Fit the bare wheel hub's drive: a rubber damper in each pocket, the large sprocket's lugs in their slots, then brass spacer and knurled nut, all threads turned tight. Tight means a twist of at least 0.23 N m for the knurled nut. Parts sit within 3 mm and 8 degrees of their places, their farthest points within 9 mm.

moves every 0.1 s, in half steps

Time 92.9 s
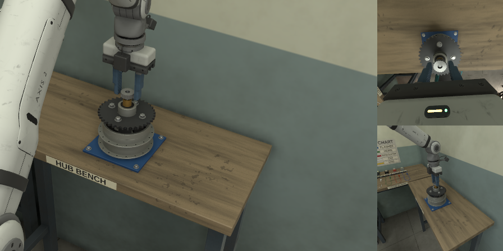C537 R481658482499600499593501462042e465550405

R497500499500514500500
R500498500500532500500
R500500500500564500500
R500500500500594500500
R500500500500610500500
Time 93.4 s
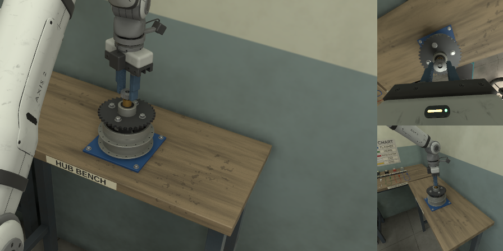C537 R480658482499600500568500426032e465550405

R500500500500614500494
R500500500500614500500
R500500500500612500500
R502500499500612500500
R502500499500614500500
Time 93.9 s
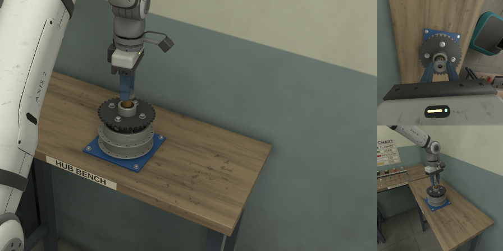C537 R480658482499600500471500404032e465550405

R501500497500614500500
R501500497500614500500
R501500497498614501500
R501500497498612501500
R501500497500612500500
